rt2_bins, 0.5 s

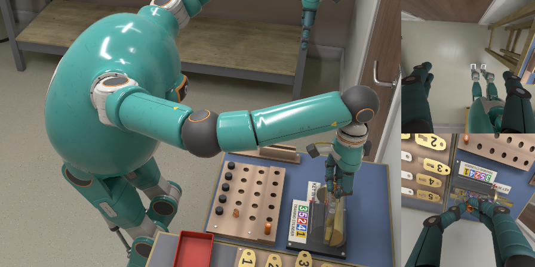R 609 -347 149, -1 3 -100, -31 95 3, 3, tips 0 -11 146, 12 8 146, -12 10 147. L 495 223 203, 0 0 -100, 0 -100 0, 126, tips 0 75 145, 12 -74 147, -12 -74 147. Base. Camera 492 -1180 974, -17 74 -65, 98 22 0

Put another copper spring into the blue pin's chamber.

0 128 128 128 128 128 128 226 128 125 128 128 135 128 128 133 128 128 128 128 128 128 128 0 128 128 128 128 128 128 128 128 128 128 128 128
